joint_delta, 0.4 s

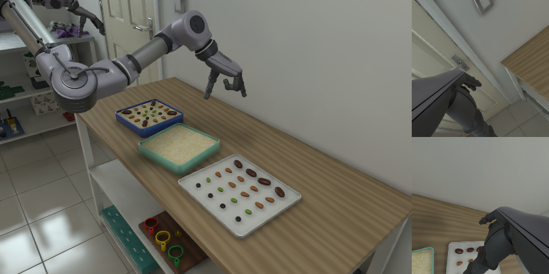R joints 8 50 105 28 -80 42, 501 -549 250, 0 0 -100, 85 -53 0, 69, tips 15 -11 124, 26 103 125, 5 43 74, -11 40 66, -27 38 60. L joints -15 71 124 44 -57 39, 454 443 250, 0 0 -100, -100 0 0, 96, tips 15 12 123, 26 -105 124, 5 -106 125, -16 -106 122, -40 -102 103. Torso joints 697. Base. Camera -67 -1195 613, 52 68 -51, 80 -60 1

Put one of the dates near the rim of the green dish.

R507422372437604436476t500517501i498483501m500500500r500500500l500500500 L501499500500499499500 B500500500
